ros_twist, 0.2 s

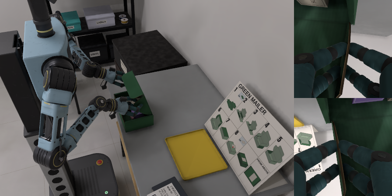R 385 -110 928, 89 13 -44, -8 99 14, 0, tips 19 -13 128, 19 0 128, -19 2 129, -19 -10 127. L 389 104 928, 88 -18 -45, 14 98 -13, 0, tips 18 11 128, 19 -1 128, -19 -9 129, -19 4 130. Base. Camera 145 -1023 1815, 22 72 -66, 95 -31 -2

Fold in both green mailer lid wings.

right_twist: {linear: {x: -0.041, y: -0.002, z: -0.047}, angular: {x: 0.01, y: -0.65, z: -0.01}}
right_gripper: {position: 0.000}
right_thumb: {thumb_x: 0.000, thumb_y: 0.000, thumb_z: 0.000}
right_index: {index_x: 0.000, index_y: 0.000, index_z: 0.000}
right_middle: {middle_x: 0.000, middle_y: 0.000, middle_z: 0.000}
right_ring: {ring_x: 0.000, ring_y: 0.000, ring_z: 0.000}
left_twist: {linear: {x: -0.040, y: -0.003, z: -0.050}, angular: {x: -0.03, y: -0.64, z: 0.00}}
left_gripper: {position: 0.000}
left_thumb: {thumb_x: 0.000, thumb_y: 0.000, thumb_z: 0.000}
left_index: {index_x: 0.000, index_y: 0.000, index_z: 0.000}
left_middle: {middle_x: 0.000, middle_y: 0.000, middle_z: 0.000}
left_ring: {ring_x: 0.000, ring_y: 0.000, ring_z: 0.000}
cmd_vel: {linear: {x: 0.000, y: 0.000}, angular: {z: 0.00}}
